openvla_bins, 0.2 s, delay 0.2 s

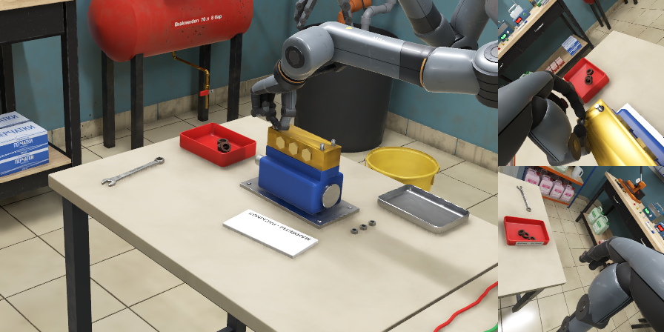R 180 -335 1960, -6 90 43, -100 -6 0, 96, tips 17 -13 122, 29 106 123, 6 107 125, -18 107 121. L 51 -79 1686, -5 90 42, 57 37 -73, 1, tips 16 -33 107, 25 -57 109, 6 -44 68, -13 -40 60. Base. Camera 787, 5 -90 -43

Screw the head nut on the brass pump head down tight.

128 128 128 128 128 128 255 128 128 128 128 128 128 128 128 128 128 128 128 129 127 129 126 177 150 6 126 136 131 129 121 131 128 128 130 128 128 129 128 128 128
